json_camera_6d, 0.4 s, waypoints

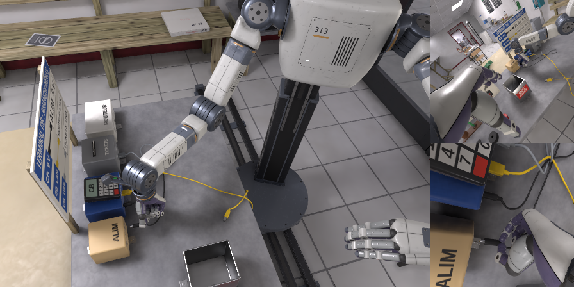R -218 258 966, -6 98 18, 10 -17 98, 0, tips 16 35 107, 20 49 107, 6 45 63, -10 43 56, -22 42 51. L 324 200 629, -35 45 82, 91 36 20, 96, tips 15 12 123, 21 -106 124, 4 -106 125, -13 -107 122, -28 -104 102. Base. Camera 1774, 6 -63 -77
{"right": {"position": [-0.218, 0.258, 0.966], "rotation": [-0.993, -0.082, 0.090, 0.103, -0.169, 0.980], "gripper": 0.000, "thumb": [0.016, 0.035, 0.107], "index": [0.020, 0.049, 0.107], "middle": [0.006, 0.045, 0.063], "ring": [-0.010, 0.043, 0.056], "little": [-0.022, 0.042, 0.051]}, "left": {"position": [0.324, 0.200, 0.629], "rotation": [0.204, -0.821, 0.533, 0.913, 0.356, 0.199], "gripper": 0.096, "thumb": [0.015, 0.012, 0.123], "index": [0.021, -0.106, 0.124], "middle": [0.004, -0.106, 0.125], "ring": [-0.013, -0.107, 0.122], "little": [-0.028, -0.104, 0.102]}, "base": [0.000, 0.000, 0.000]}

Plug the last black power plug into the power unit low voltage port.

{"right": {"position": [-0.227, 0.261, 0.964], "rotation": [-0.993, -0.083, 0.083, 0.096, -0.174, 0.980], "gripper": 0.001, "thumb": [0.020, 0.055, 0.094], "index": [0.024, 0.032, 0.094], "middle": [0.006, 0.044, 0.063], "ring": [-0.010, 0.043, 0.056], "little": [-0.021, 0.041, 0.053]}, "left": {"position": [0.324, 0.200, 0.629], "rotation": [0.204, -0.821, 0.533, 0.913, 0.356, 0.199], "gripper": 0.096, "thumb": [0.015, 0.012, 0.123], "index": [0.021, -0.106, 0.124], "middle": [0.004, -0.106, 0.125], "ring": [-0.013, -0.107, 0.122], "little": [-0.028, -0.104, 0.102]}, "base": [0.000, 0.000, 0.001]}
